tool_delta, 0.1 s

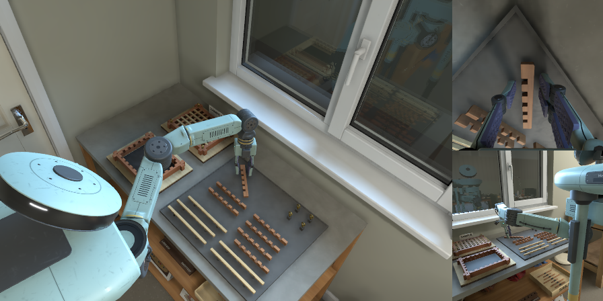R 118 1219 980, 1 98 -19, 100 0 6, 38. Base. Camera 1250, 3 75 66, 100 -4 0

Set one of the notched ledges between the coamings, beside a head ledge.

R500500500500500500462 B500500500
